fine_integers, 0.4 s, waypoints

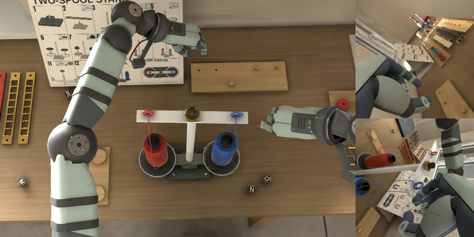R 400 -171 1181, 42 -2 -91, 9 100 2, 8, tips 14 25 91, 14 55 92, 5 36 62, -8 34 56. L 622 -11 1066, 0 -31 -95, -1 95 -31, 10, tips 12 -23 104, 13 -55 105, 5 -37 62, -8 -34 56. Base. Camera 136 28 1935, 35 1 -94, -1 -100 -1
39971,-17060,118090,1267,27051,-51,821,1434,2471,9081,1450,5458,9211,548,3645,6210,-838,3399,5551,62201,-1072,106561,165,-31012,4878,1003,1249,-2345,10420,1289,-5548,10542,505,-3667,6237,-839,-3395,5557,0,0,0

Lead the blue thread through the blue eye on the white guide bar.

47039,-22873,112703,1267,29547,2365,845,1431,2407,9108,1443,5464,9205,547,3651,6153,-836,3399,5561,57786,10618,108467,748,-31128,4591,1020,1286,-2327,10436,1233,-5559,10511,472,-3668,6202,-840,-3381,5533,2,-1,0
